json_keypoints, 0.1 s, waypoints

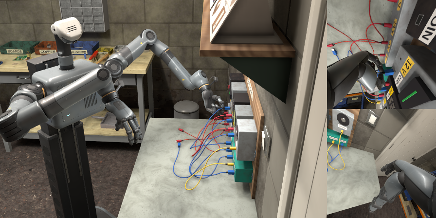R 502 -50 341, 0 0 -100, 100 0 0, 96, tips 17 -13 122, 29 106 123, 6 107 125, -18 107 121. L 513 586 202, 98 -19 -5, 8 11 99, 0, tips 17 -39 108, 25 -57 109, 6 -44 75, -13 -40 67. Base. Camera 1384 -763 1002, -62 64 -45, 73 68 -3
{"right": {"points": [501.7, -49.6, 461.4, 443.7, -49.6, 341.4, 559.7, -49.6, 341.4], "thumb": [16.8, -12.7, 121.9], "index": [29.1, 106.0, 123.5], "middle": [5.6, 107.0, 124.6], "ring": [-18.0, 106.8, 121.1]}, "left": {"points": [395.1, 609.4, 208.5, 513.5, 587.6, 212.1, 512.0, 585.3, 192.2], "thumb": [17.0, -38.8, 107.9], "index": [24.8, -57.1, 109.5], "middle": [5.6, -43.5, 75.1], "ring": [-13.1, -40.4, 67.1]}, "base": [0.0, 0.0, 0.000]}

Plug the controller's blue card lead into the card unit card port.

{"right": {"points": [502.1, -50.5, 461.3, 444.1, -50.5, 341.3, 560.1, -50.5, 341.3]}, "left": {"points": [395.3, 609.3, 208.5, 513.7, 587.6, 212.1, 512.1, 585.2, 192.0], "thumb": [18.0, -45.8, 103.9], "index": [23.8, -48.1, 104.5], "middle": [5.6, -43.5, 72.1], "ring": [-13.1, -40.4, 64.1]}}
